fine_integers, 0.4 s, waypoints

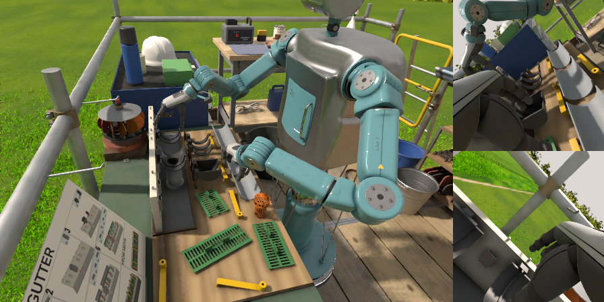R 588 -136 957, 25 0 -97, 97 8 25, 62, tips 16 -5 125, 15 100 125, 6 43 70. L 400 117 903, 6 -25 -97, -23 94 -26, 63, tips 15 -7 125, 21 -86 125, 4 -86 125. Base. Camera 616 786 1456, -22 -79 -57, -97 25 4
58766,-13639,95658,20030,21626,2554,6177,1579,-525,12482,1544,10014,12539,624,4290,6968,40013,11727,90319,-3633,30646,-4002,6343,1477,-741,12461,2114,-8584,12549,384,-8586,12548,0,0,0

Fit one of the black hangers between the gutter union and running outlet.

58709,-13614,98085,18481,23047,2143,4500,1558,612,12452,1523,8662,12562,624,4340,7466,40014,11725,90324,-3633,30645,-4003,6379,1487,-706,12459,2110,-8622,12547,390,-8641,12549,-8,-3,0
